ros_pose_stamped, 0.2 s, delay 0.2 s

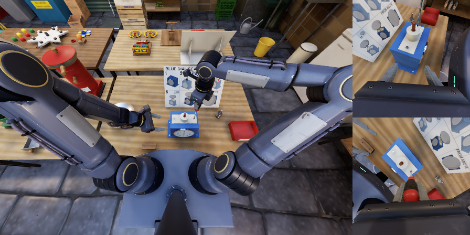R 366 -109 308, 0 -1 -100, 81 -58 0, 29. L 322 88 186, 21 -67 -72, -96 -30 0, 72. Base. Head 0 62. Camera 37 0 788, 47 0 -88, 0 -100 0
right_pose: {position: {x: 0.3659, y: -0.1088, z: 0.3076}, orientation: {x: 0.890, y: 0.457, z: 0.000, w: 0.003}}
right_gripper: {position: 0.0290}
left_pose: {position: {x: 0.3217, y: 0.0885, z: 0.1859}, orientation: {x: 0.745, y: -0.550, z: 0.304, w: 0.222}}
left_gripper: {position: 0.0718}
base: {forward: 0.0000, left: 0.0000, turn_left: 0.000}
head: {pan: 0.000, tilt: 1.080}

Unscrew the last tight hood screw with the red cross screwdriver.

right_pose: {position: {x: 0.3658, y: -0.1096, z: 0.3110}, orientation: {x: 0.890, y: 0.455, z: 0.002, w: 0.000}}
right_gripper: {position: 0.0000}
left_pose: {position: {x: 0.3215, y: 0.0885, z: 0.1858}, orientation: {x: 0.745, y: -0.550, z: 0.304, w: 0.223}}
base: {forward: 0.0001, left: 0.0001, turn_left: 0.000}
head: {pan: 0.001, tilt: 1.078}
